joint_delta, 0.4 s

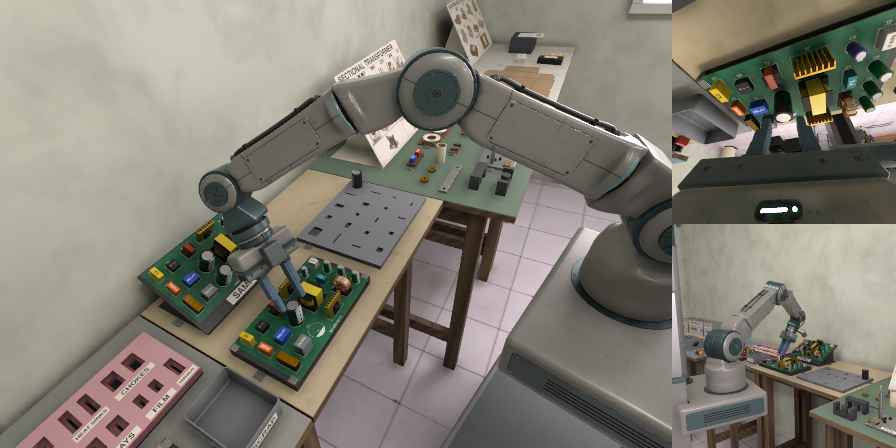R joints -27 57 15 63 5 83 37, 494 378 883, -49 1 -87, -1 -100 0, 35. Torso joints 492. Base. Camera 99 608 1398, 57 -53 -63, -73 -68 -9

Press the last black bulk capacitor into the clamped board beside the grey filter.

R537447485553514473519500 B500500500
